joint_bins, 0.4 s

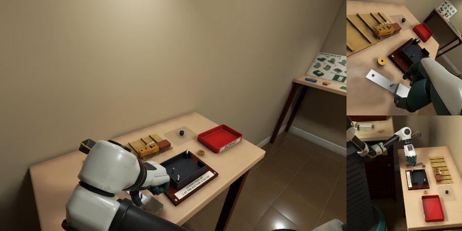R joints 23 -8 77 -46 -110 99, 444 -280 900, -1 -3 -100, -31 -95 3, 27, tips 15 17 124, 15 76 125, 6 43 74, -10 40 67, -21 39 59. Torso joints 429. Base. Camera 315 15 1313, 23 -85 -47, -95 -31 9

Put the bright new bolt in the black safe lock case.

127 127 125 128 131 132 73 128 128 128 128 128 128 128 128 128 128 128 128 128 128 128 128 128 128 128
